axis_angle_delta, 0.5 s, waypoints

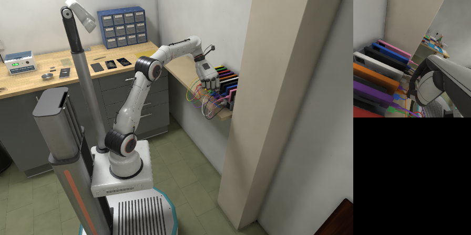R 607 339 986, 19 0 -98, 21 -98 4, 0, tips 24 58 155, 26 74 158, 9 64 89, -14 61 80, -31 59 72. Base. Camera 183 -823 1728, 13 78 -61, 98 -18 -1

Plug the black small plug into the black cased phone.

position: 0.0 0.0 0.0; rotation: -0.92 0.29 0.25 0.1; thumb: 0.1 1.0 -0.6; index: 0.2 -1.1 -0.7; middle: 0.0 0.0 0.0; ring: 0.0 0.0 0.0; little: 0.1 -0.1 0.0
base: 0.0 0.0 0.0
